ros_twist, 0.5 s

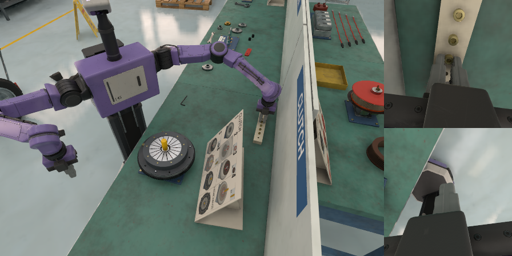R 400 -369 211, -1 1 -100, -20 -98 0, 0. L 537 573 36, 0 -1 -100, -83 -56 1, 12. Base. Camera 1044 -258 927, -57 39 -73, 59 81 -2

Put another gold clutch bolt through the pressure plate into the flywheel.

right_twist: {linear: {x: 0.000, y: 0.000, z: 0.000}, angular: {x: 0.00, y: 0.00, z: 0.00}}
right_gripper: {position: 0.000}
left_twist: {linear: {x: -0.036, y: -0.066, z: 0.096}, angular: {x: 0.00, y: 0.00, z: -0.07}}
left_gripper: {position: 0.000}
cmd_vel: {linear: {x: 0.000, y: 0.000}, angular: {z: 0.000}}
